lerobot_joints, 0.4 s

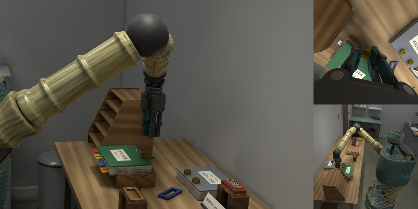R joints 131 23 51 101 125 68 44, 722 -36 951, 1 -1 -100, 25 -97 1, 22. Torso joints 493. Base. Camera -251 -1543 1467, 53 81 -22, 84 -53 7
{"j1.pos": 131.2, "j2.pos": 23.1, "j3.pos": 51.3, "j4.pos": 101.2, "j5.pos": 125.3, "j6.pos": 67.8, "j7.pos": 43.6, "grip.pos": 19, "t1.pos": 492.8, "forward.pos": 0.0, "left.pos": 0.0, "turn_left.pos": 0.0}

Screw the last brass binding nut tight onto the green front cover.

{"j1.pos": 131.9, "j2.pos": 26.0, "j3.pos": 54.3, "j4.pos": 108.6, "j5.pos": 123.1, "j6.pos": 68.0, "j7.pos": 33.4, "grip.pos": 0, "t1.pos": 492.8, "forward.pos": 0.1, "left.pos": 0.0, "turn_left.pos": 0.0}
